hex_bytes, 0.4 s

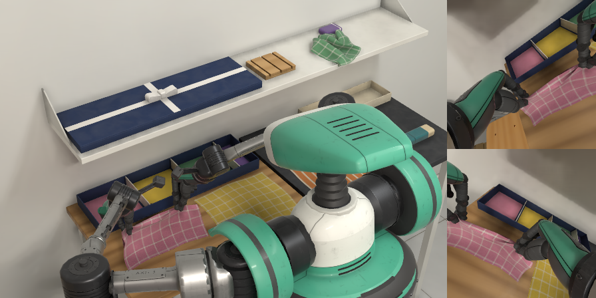R -120 1245 1393, -15 97 -16, -57 5 82, 0, tips 15 42 125, 24 46 124, 5 52 126, -10 43 56, -22 42 51. L -254 1245 1303, 12 99 1, 54 -5 -84, 0, tips 15 -38 125, 24 -49 125, 7 -49 126, -10 -42 56, -22 -42 51. Base. Camera 2119, 0 60 80, 100 0 0

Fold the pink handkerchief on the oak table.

86754567986380980EFFF800800800800800800800800800800800800800800800832ABC6767AF8077F4FFF800800800800800800800800800800800800800800800800800800
